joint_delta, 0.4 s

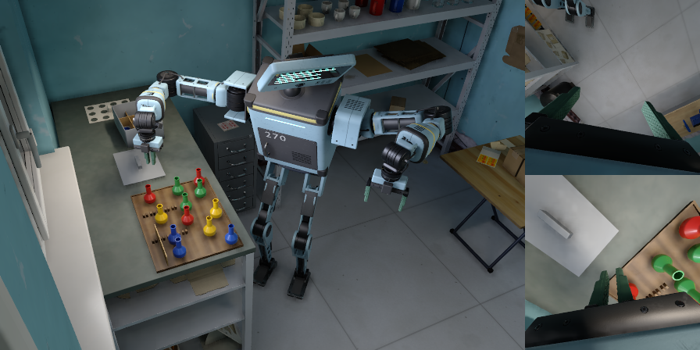R joints 115 91 -91 111 90 -91 8, 375 -513 131, 0 -1 -100, -20 98 -1, 14. L joints 20 111 12 112 113 -90 25, 378 456 262, 0 0 -100, 0 100 0, 110. Torso joints 440. Base. Camera 1674 485 1376, -72 -27 -64, -38 93 3

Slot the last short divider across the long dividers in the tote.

R527332470405509511465500 L504500500499501497499500 T499 B500500500
